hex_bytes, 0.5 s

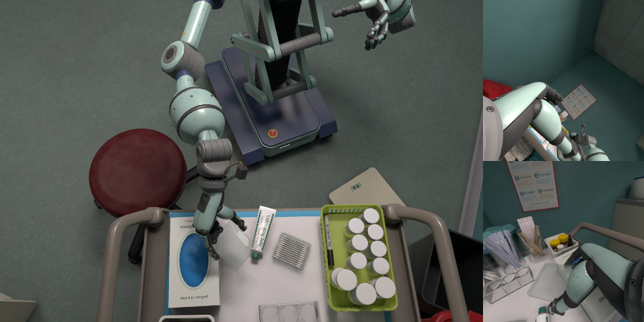R -29 856 148, 48 76 -44, -68 0 -73, 52, tips 15 1 125, 15 92 126, 6 45 64, -10 42 56. L 275 689 642, -83 -5 -55, -55 20 81, 96, tips 15 12 123, 21 -106 124, 4 -106 125, -13 -107 122. Camera 1776, 0 93 38, 100 0 0

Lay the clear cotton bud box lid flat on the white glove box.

513AD46C86B17FF98B9EB7FF82B7FA7FC7C67F080080080080080680C800800800800800800000800800800800800800800800800800800800
